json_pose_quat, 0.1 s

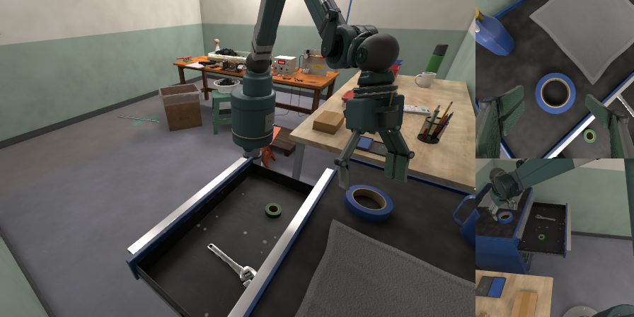R 781 -650 274, 26 -23 -94, -66 -75 0, 138. Camera 780 -1216 661, -50 66 -56, 81 59 -2
{"arm": {"position": [0.781, -0.650, 0.274], "rotation": [0.061, 0.922, -0.346, 0.163], "gripper": 0.138}}

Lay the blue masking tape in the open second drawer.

{"arm": {"position": [0.787, -0.655, 0.247], "rotation": [0.060, 0.922, -0.346, 0.162]}}
